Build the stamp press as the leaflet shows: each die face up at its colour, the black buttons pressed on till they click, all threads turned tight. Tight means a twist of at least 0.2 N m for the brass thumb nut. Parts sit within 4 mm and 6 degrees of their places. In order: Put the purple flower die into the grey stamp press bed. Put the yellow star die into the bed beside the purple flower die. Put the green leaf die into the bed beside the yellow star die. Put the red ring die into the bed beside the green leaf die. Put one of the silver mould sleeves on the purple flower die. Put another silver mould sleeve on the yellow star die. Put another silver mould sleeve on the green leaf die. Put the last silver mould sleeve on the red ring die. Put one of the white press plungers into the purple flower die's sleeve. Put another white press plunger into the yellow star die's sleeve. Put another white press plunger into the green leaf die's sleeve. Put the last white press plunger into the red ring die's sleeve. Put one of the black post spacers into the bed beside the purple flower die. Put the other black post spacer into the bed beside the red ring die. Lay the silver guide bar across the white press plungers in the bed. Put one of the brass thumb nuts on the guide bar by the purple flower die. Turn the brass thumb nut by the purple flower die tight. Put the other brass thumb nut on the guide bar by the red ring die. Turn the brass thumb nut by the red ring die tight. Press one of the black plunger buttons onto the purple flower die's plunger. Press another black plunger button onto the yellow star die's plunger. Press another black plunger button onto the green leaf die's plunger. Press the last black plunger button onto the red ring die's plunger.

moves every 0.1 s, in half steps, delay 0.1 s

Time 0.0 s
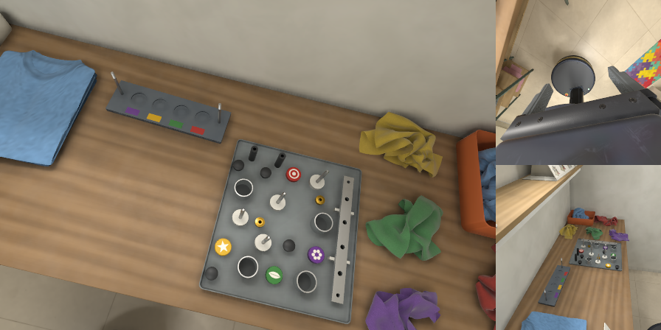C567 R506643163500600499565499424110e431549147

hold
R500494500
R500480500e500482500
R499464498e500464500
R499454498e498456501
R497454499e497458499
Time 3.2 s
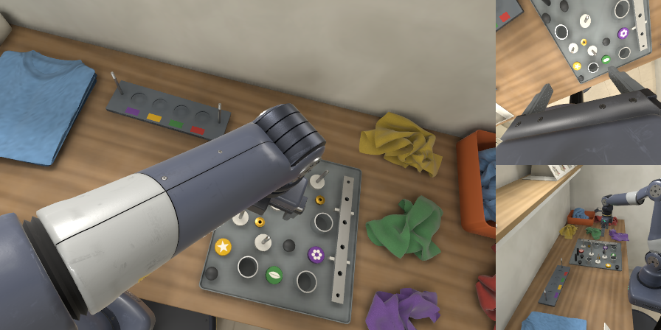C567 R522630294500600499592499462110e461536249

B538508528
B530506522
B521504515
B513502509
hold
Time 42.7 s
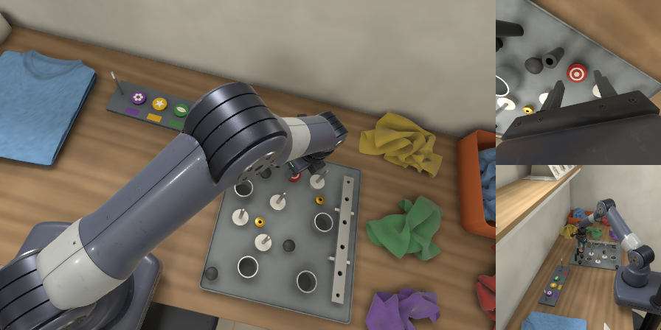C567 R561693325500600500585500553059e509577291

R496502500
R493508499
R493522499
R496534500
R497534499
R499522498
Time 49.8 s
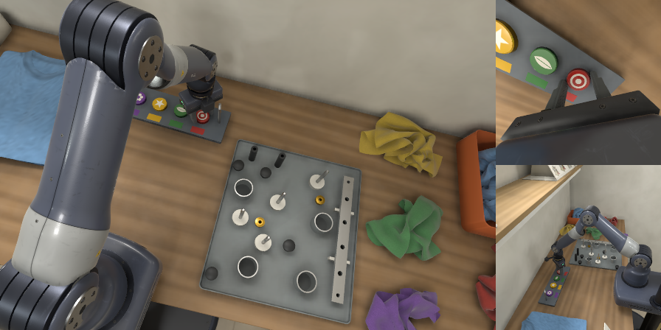C567 R492699370500600500584500554053e472575319

hold
R499488498
R499472498
R499448498
R501422497
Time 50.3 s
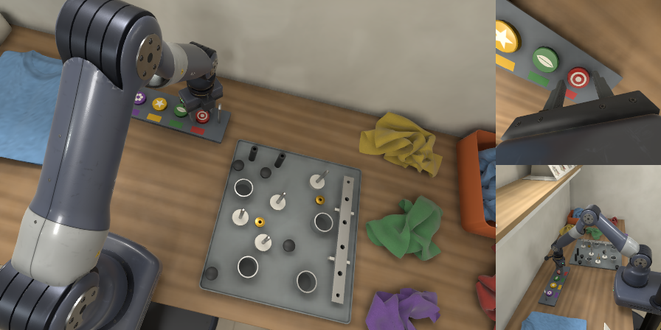C567 R492695370500600500584500554053e472573318

R501404497
R501400497
R507414483
R517442460
R532466432500500500516
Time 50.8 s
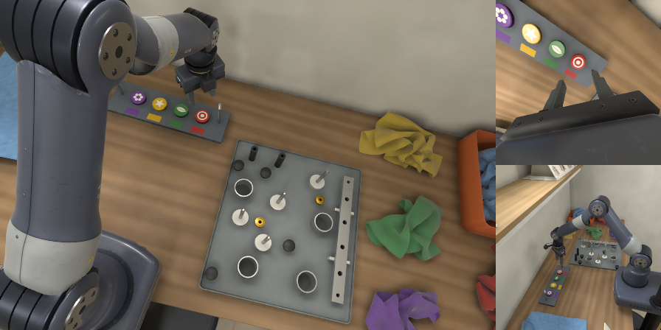C567 R494670366500600500584500554053e468558306

R548484406
R556496390
R556500386
R556510386
R558526385
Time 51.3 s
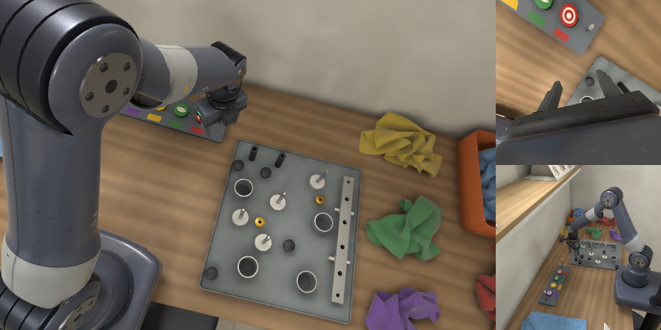C567 R509669337499600501584500554069e474549290

R556546390
R554566391
R546570409
R529556442
R514534470
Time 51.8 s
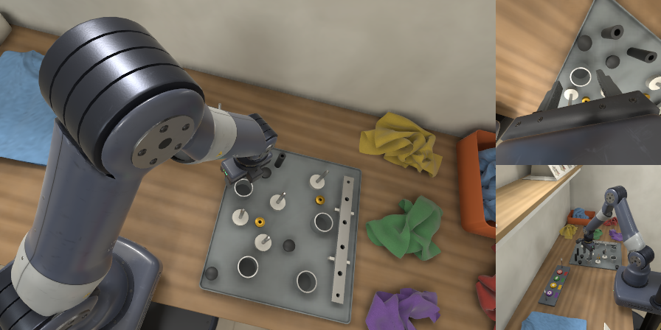C567 R522685312499600501584500554069e488553285

R505514488
hold
hold
hold
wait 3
R501498502
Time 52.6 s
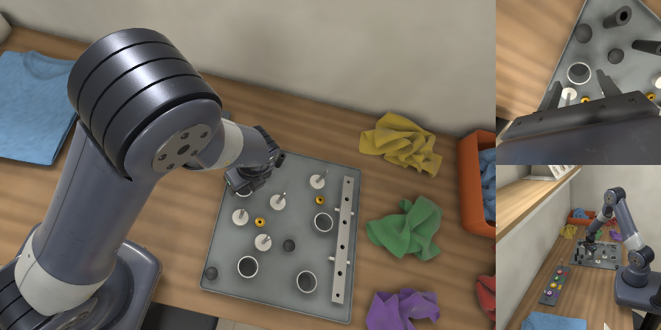C567 R522687311500600500584500554069e490554285

hold
hold
R497500499
hold
R499502498
R499510498
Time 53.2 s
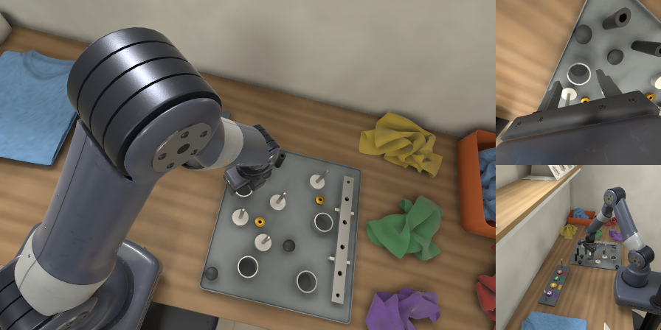C567 R522687311500600500584500554069e490555285

R500520500
R500536500
R500546500
R500538500
R499526498
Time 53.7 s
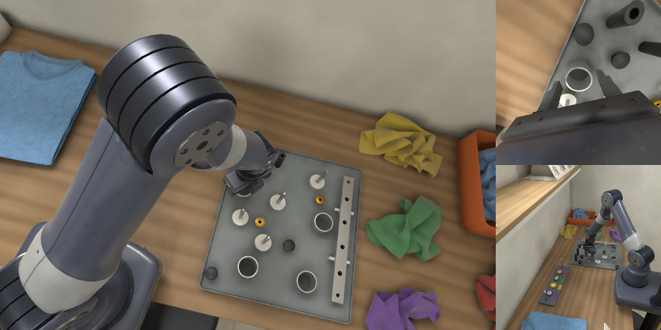C567 R523695312499600500584500554069e495561289

R499514498
hold
hold
R499498498499500498474
hold
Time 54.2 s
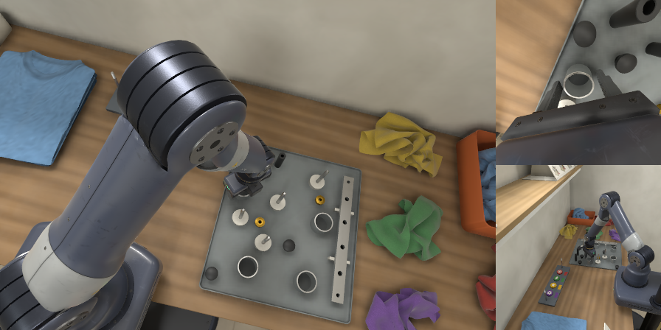C567 R523698311500600500584500554069e495562290

hold
hold
hold
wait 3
R500482500
R496464502
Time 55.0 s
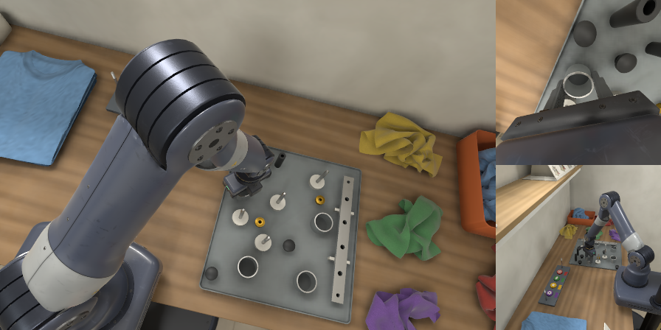C567 R522698311500600500584500554051e495562290

R480450517
R460448536
R435466558
R417488574501500502500
R408498583
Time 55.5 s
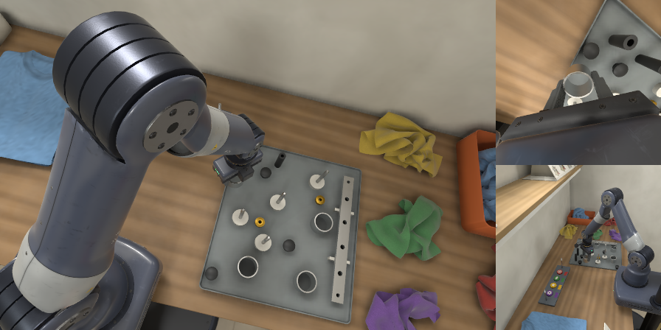C567 R512687321501600500584500554051e482554293

R407498586
R403500588
R403500588
R406500584
R407500586
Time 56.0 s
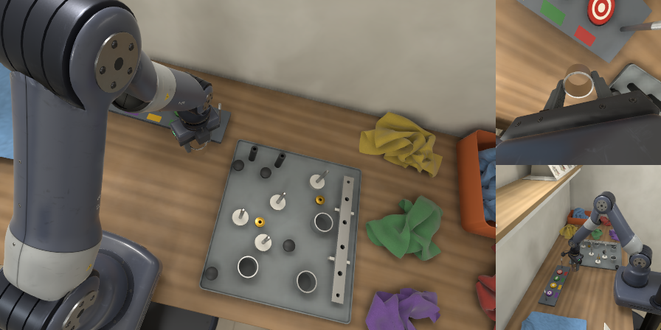C567 R486687345500600500584500554051e466557305

R409498585
R408498583
R408498583
R409500585
R411500581
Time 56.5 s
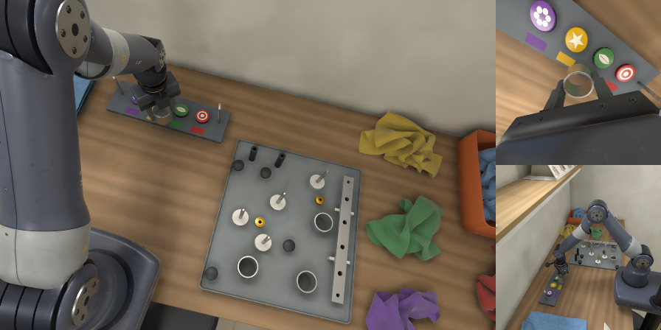C567 R460687368500600500584500554051e451564316

R416498577
R440498553
R466498531
R488498511
R498498501
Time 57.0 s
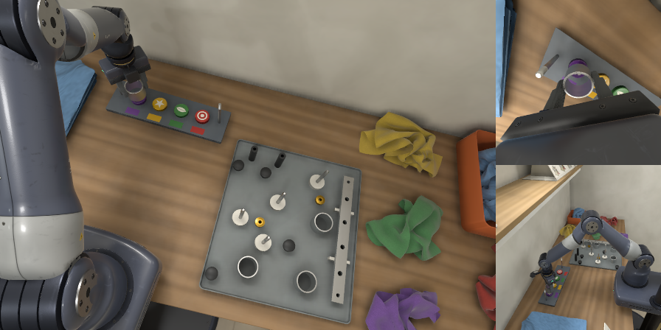C567 R443687384500600500584500554051e443570322

hold
hold
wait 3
R503498496
hold
hold
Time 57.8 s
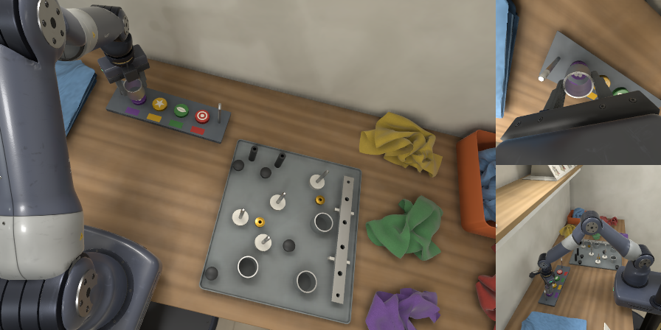C567 R443687384500600500584500554051e443570322

R501496497
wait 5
R501498497
hold
hold
R502504499
R504512498
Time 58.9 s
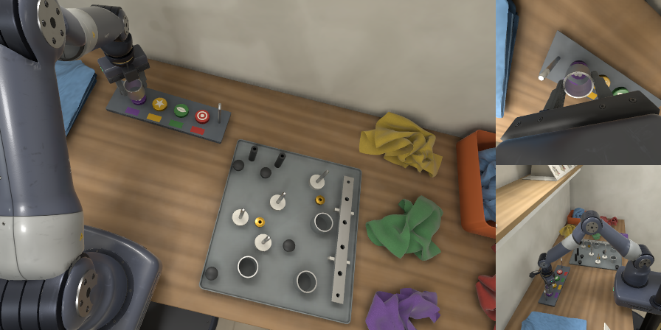C567 R444687384500600500584500554051e443570322

R504518498
R501518497
R499518498
R501520497
R502518499
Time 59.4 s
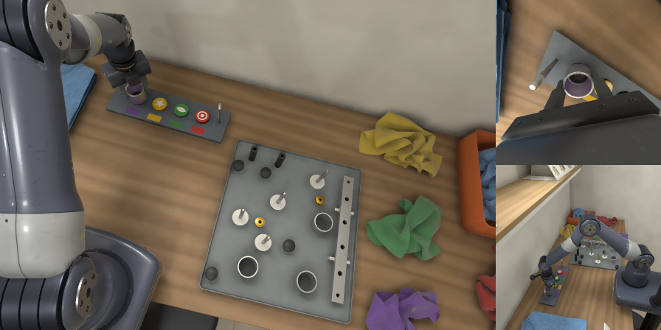C567 R444693383500600500584500554051e443574324

R502514499
hold
hold
R501500497500500500510
hold
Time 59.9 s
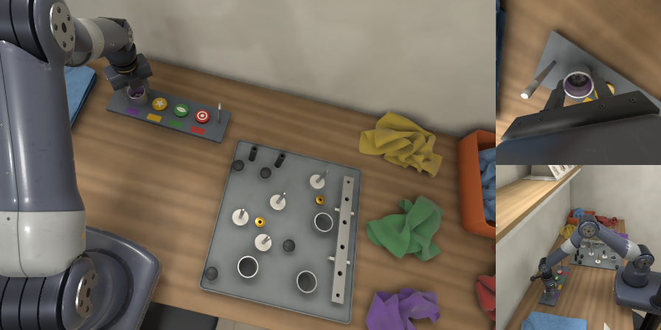C567 R444695384500600500584500554057e444575325

hold
hold
R501496497
R501482497
R504462494
R515434477
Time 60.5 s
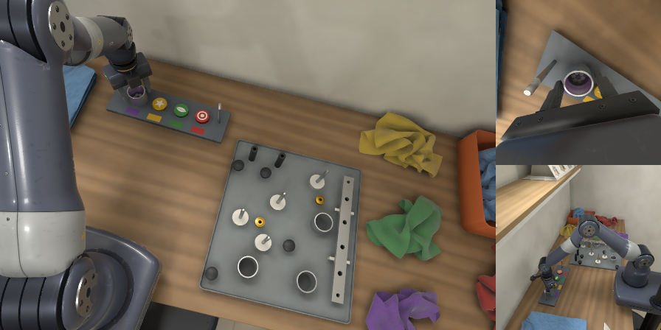C567 R444693383500600500584500554061e443574324

R530412453
R548410426500502500500
R561426404
R569456393500502500500
R570482392498502501507
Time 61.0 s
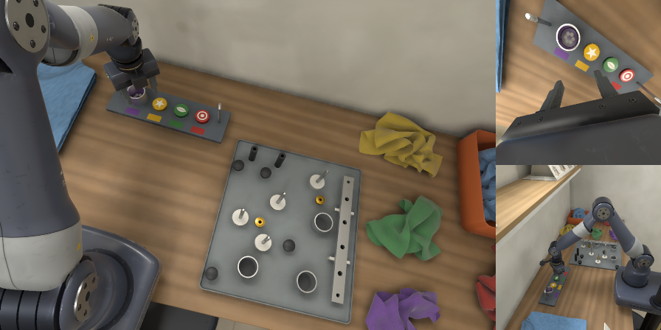C567 R457672363500600501585500553061e450552304

R569496393498502501500
R570500395499502498500
R570500392499502498500
R569500393499502498500
R569500393499502498500
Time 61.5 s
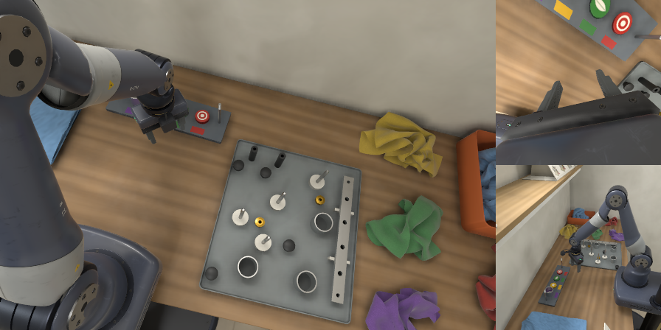C567 R475671337500600501586500551068e457545291

R569500393500502500500
R570500392498502501500
R572502391497502499500
R571502394499502498500
R572500391499502498500
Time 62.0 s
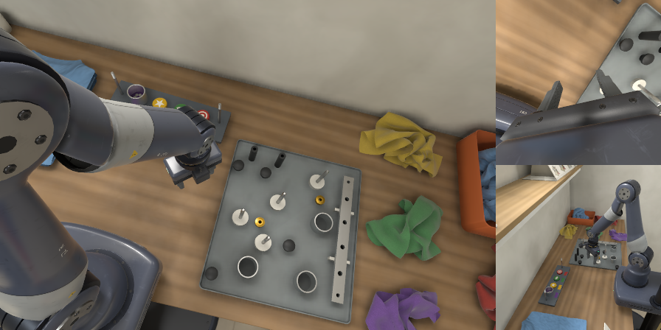C567 R496672305499600501587500549068e467540273

R571500389499504498500
R570502392
R571508394
R571518396497502499500
R569544397
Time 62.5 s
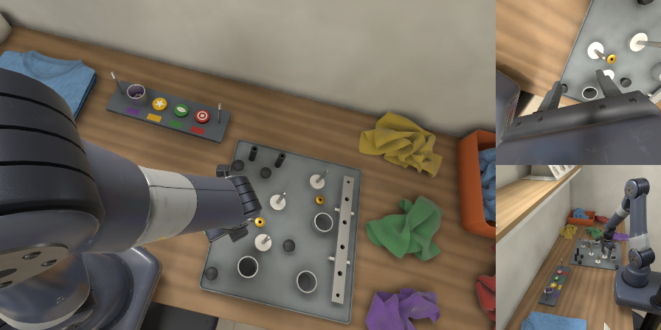C567 R513673278499600501588500548068e474539263

R566566401497502499500
R548562428
R528544459
R513524482
hold
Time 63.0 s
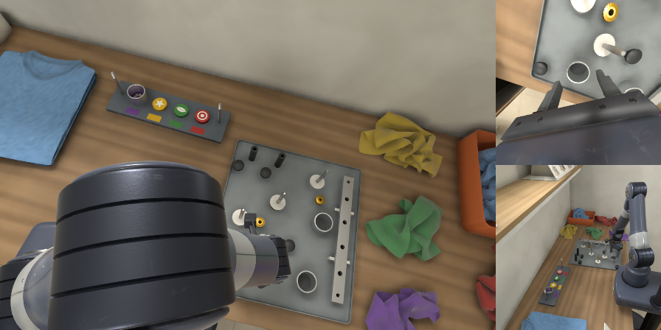C567 R525686259499600500589501547068e494548255

hold
hold
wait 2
R498500501
R497502504
hold
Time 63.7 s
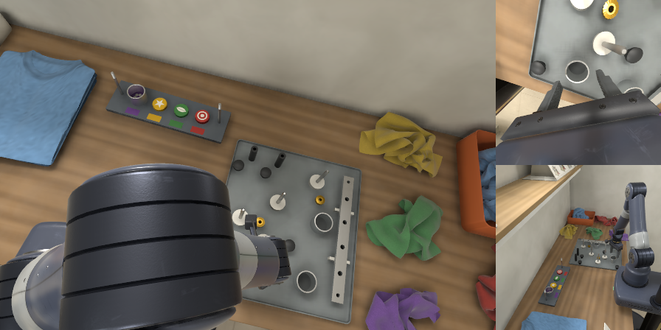C567 R525686259500600500588500547068e495549255

hold
hold
R496502502
R494510505
R494530505
R499548503
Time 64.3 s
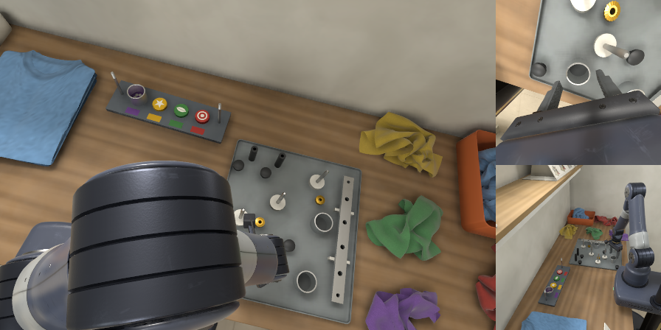C567 R524689260500600500588500547068e498551257

R500546500
R500534500
R497518499
hold
hold
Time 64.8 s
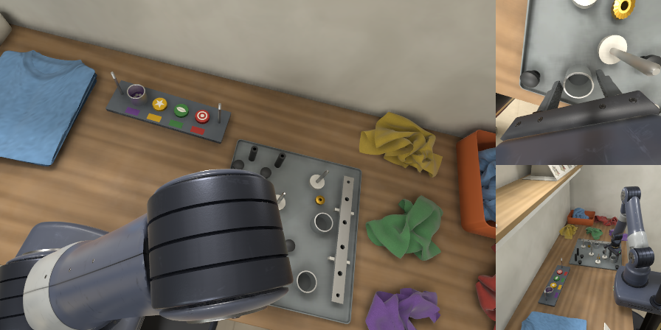C567 R524698261500600500588500547068e504557258

R500498500500500500475
hold
hold
hold
hold
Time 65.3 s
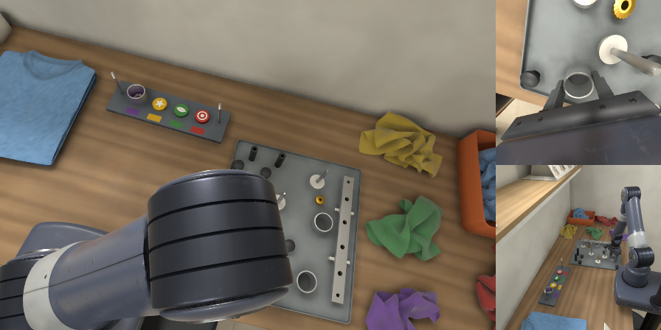C567 R524698261500600500588500547051e504557258

hold
hold
R500500500500500500490
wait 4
R498484501
R497462504
R487434522
R475414547
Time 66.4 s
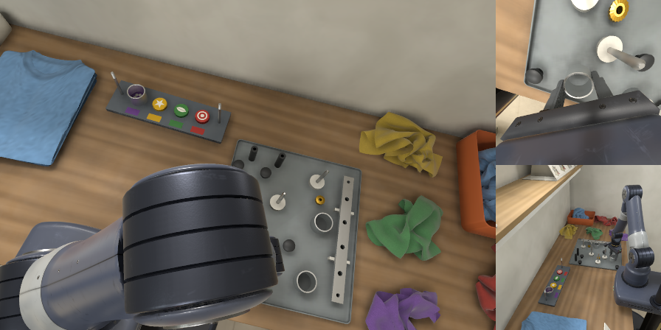C567 R523690262500600500589500546051e497551258

R459414577
R445430598
R439458610
R439486610503498501500
R440498612
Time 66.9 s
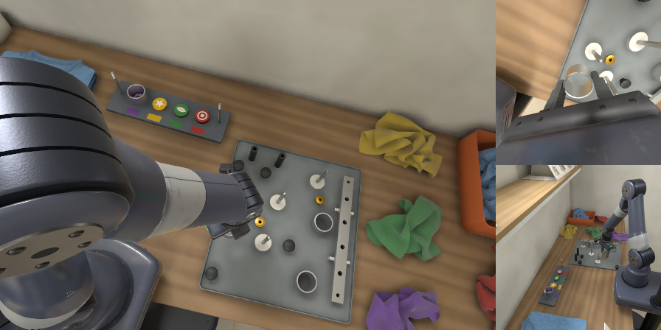C567 R511675285500600499588500547051e477541265

R439500614
R439502614
R438502612
R438500612501498502500
R439500614
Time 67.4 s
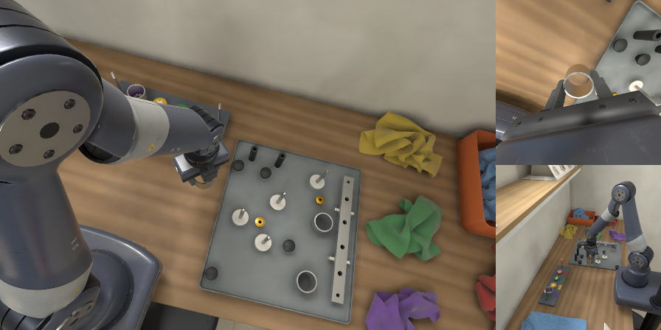C567 R493675319501600500588500548051e467543283

R439502614
R439502614
R439500617
R438500615501498502500
R438502612
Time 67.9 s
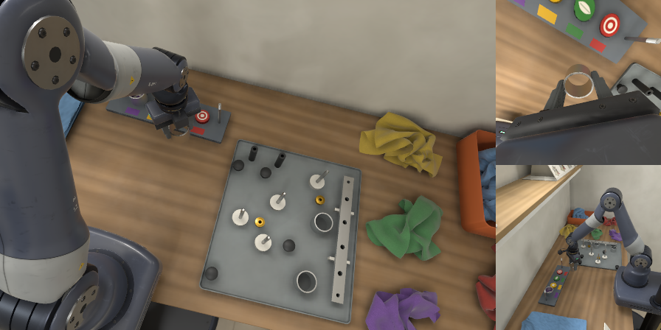C567 R476675350500600499587500549051e459550299

R440508612
R441530609
R446552600
R462556571502498499500
R479544542
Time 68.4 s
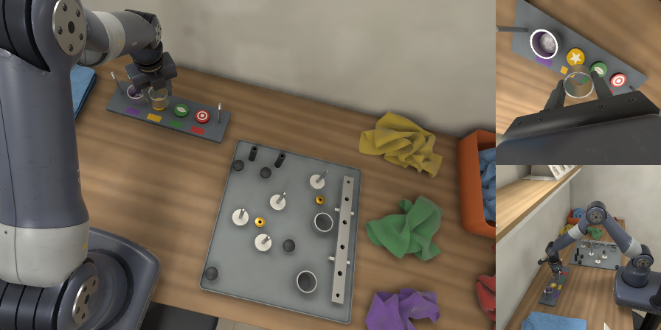C567 R461684377500600499587500549051e453565317

R491524518503500501500
hold
hold
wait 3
R503498496
hold
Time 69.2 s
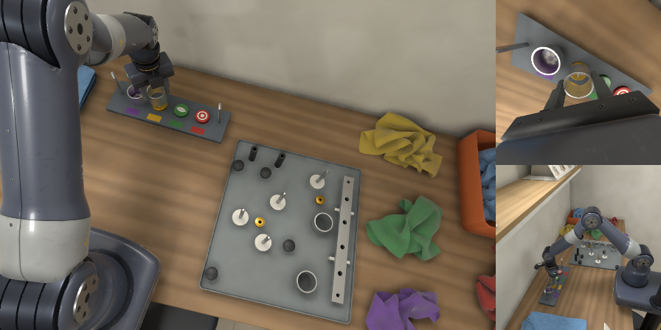C567 R460687379500600500587500549051e452568320

hold
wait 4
R501504497
R501510497
R501516497
R499518498
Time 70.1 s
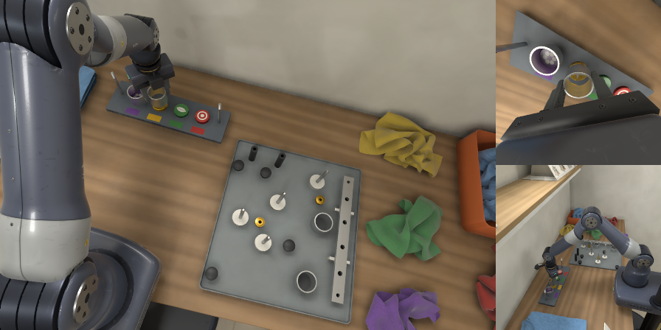C567 R460688379500600500587500549051e452569320

R499520498
R501520497
R501518497
R502512499
R501506497
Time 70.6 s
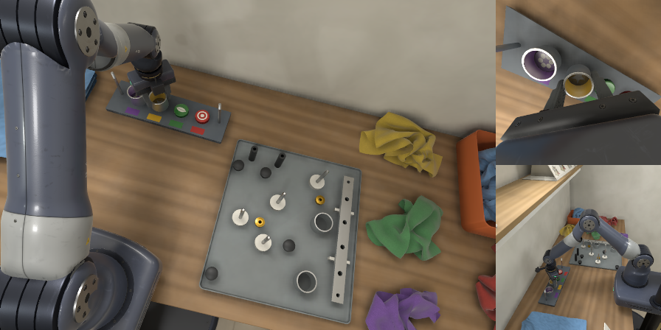C567 R460694379500600500587500549051e453572323

hold
hold
hold
R501500497500500500511
hold
hold
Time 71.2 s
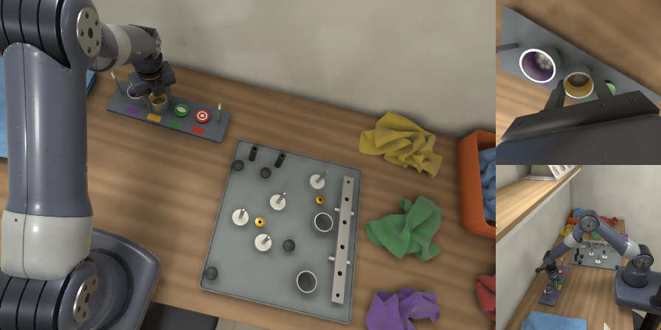C567 R460695379500600500587500549051e453573323

hold
R499490498
R499474498
R511448490
R530420476500498500500
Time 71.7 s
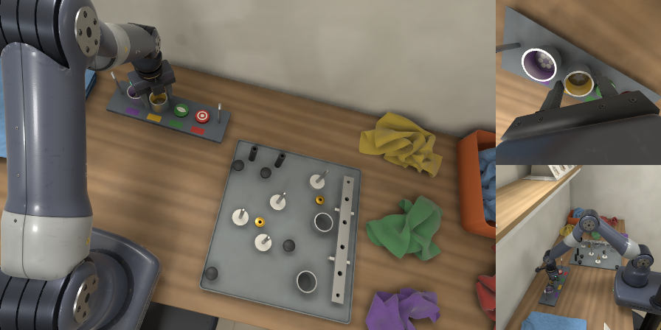C567 R460693379500600500587500549062e453571322

R556410456500496500500
R580416437500496500500
R595440422500496500507
R596472419500496500500
R599492420500494500500
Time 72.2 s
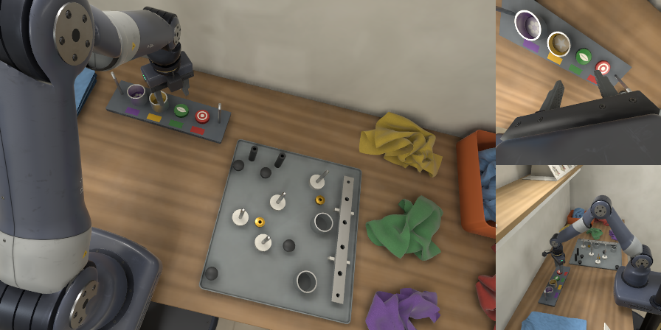C567 R477672366500600501586500552062e460556306

R599498422499494498500
R599500420497496499500
R599500420500496500500
R599500420500494500500
R597500421499494498500
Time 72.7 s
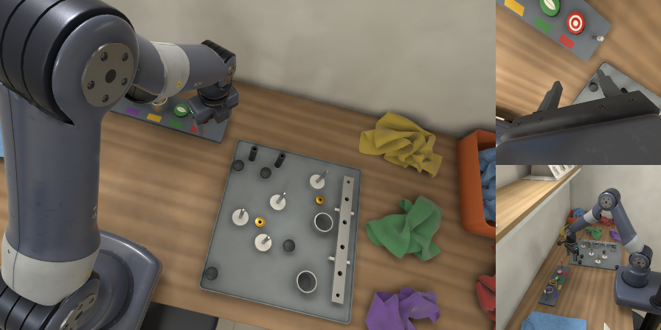C567 R507672342499600501583500556069e475551293

R599500422499494498500
R599500422
R598500423499496498500
R597500421499494498500
R595498422499494498500
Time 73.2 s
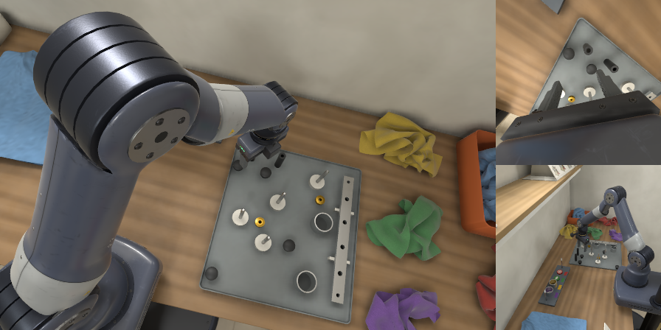C567 R534672321500600500580500560069e489553283

R597498421499496498500
R598504423499496498500
R598512423500494500500
R596530424500494500500
R594556425499496498500
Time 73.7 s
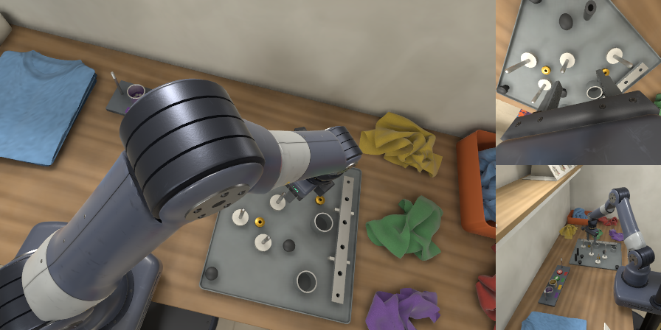C567 R558673302499600500577500564069e501558275

R578564438499496498500
R549554459
R524534481
R506512495
R500500500
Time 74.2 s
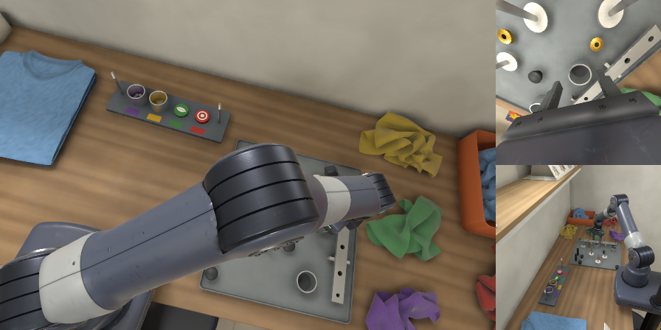C567 R576687288499600500575500566069e515572270

hold
hold
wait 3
R496498502
hold
hold
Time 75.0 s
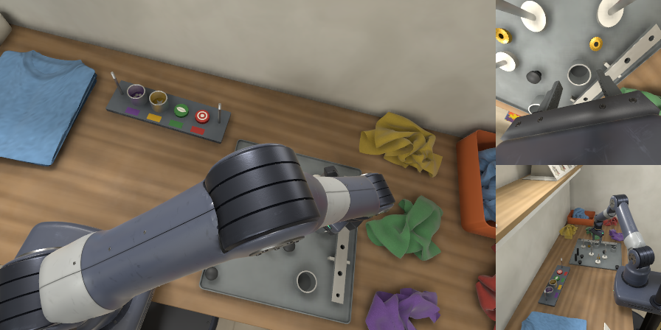C567 R576687289500600500575500566069e515572270

R497498499
hold
R497500499
R501510497
R503522496
R504536498
R500544500
